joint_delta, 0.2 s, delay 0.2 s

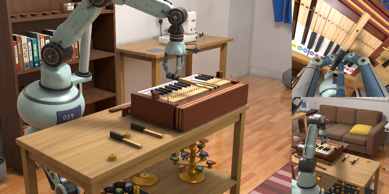R joints -26 27 73 -4 72 117, 494 236 186, -5 -1 -100, 0 -100 1, 15, tips 0 -14 147, 13 9 147, -13 9 147. Torso joints 162. Base. Camera 1543 -1056 602, -66 69 -30, 73 69 -1

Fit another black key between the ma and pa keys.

R402598354499565594485t500517491i494488495m507488494
